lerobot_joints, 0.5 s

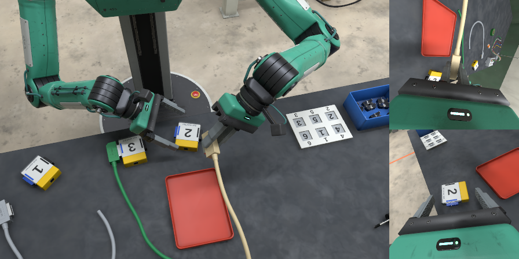R joints 25 13 -37 117 51 -75 160, 505 62 52, 22 78 -59, 96 -28 0, 103. L joints 52 39 -39 105 -99 78 57, 625 132 160, 25 -65 -72, 4 -74 67, 17. Torso joints 615. Camera 1010 32 846, -53 8 -85, 15 99 0
{"right_j1.pos": 24.5, "right_j2.pos": 13.5, "right_j3.pos": -36.6, "right_j4.pos": 116.6, "right_j5.pos": 50.8, "right_j6.pos": -74.8, "right_j7.pos": 160.0, "right_grip.pos": 94, "left_j1.pos": 52.0, "left_j2.pos": 38.9, "left_j3.pos": -38.8, "left_j4.pos": 105.3, "left_j5.pos": -99.2, "left_j6.pos": 77.8, "left_j7.pos": 56.7, "left_grip.pos": 16, "t1.pos": 615.1}

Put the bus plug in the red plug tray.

{"right_j1.pos": 29.5, "right_j2.pos": 21.1, "right_j3.pos": -25.5, "right_j4.pos": 122.1, "right_j5.pos": 64.6, "right_j6.pos": -83.3, "right_j7.pos": 161.2, "right_grip.pos": 94, "left_j1.pos": 50.0, "left_j2.pos": 30.6, "left_j3.pos": -44.1, "left_j4.pos": 94.1, "left_j5.pos": -105.4, "left_j6.pos": 70.4, "left_j7.pos": 50.6, "left_grip.pos": 0, "t1.pos": 615.1}
